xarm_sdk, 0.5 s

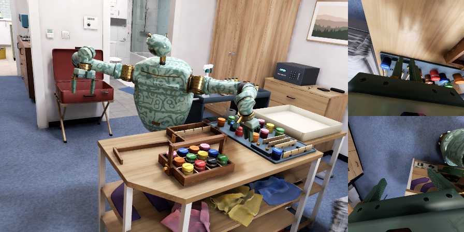R 471 -330 184, 20 1 -98, -93 31 -19, 110. L 450 589 110, -31 24 -92, -63 -78 1, 17. Base. Camera 1683 562 617, -90 -26 -35, -31 94 10
right.set_servo_cartesian([470.9, -330.5, 184.1, -169.1, 4.1, -107.5])
right.set_gripper_position(850)
left.set_servo_cartesian([449.6, 589.0, 110.5, 179.5, 23.1, -39.1])
left.set_gripper_position(134)
base.move(0.0, 0.0, 0.0)

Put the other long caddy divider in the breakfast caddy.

right.set_servo_cartesian([470.8, -330.6, 184.0, -169.1, 4.0, -107.5])
left.set_servo_cartesian([392.7, 718.2, 106.5, 180.1, 24.8, -39.1])
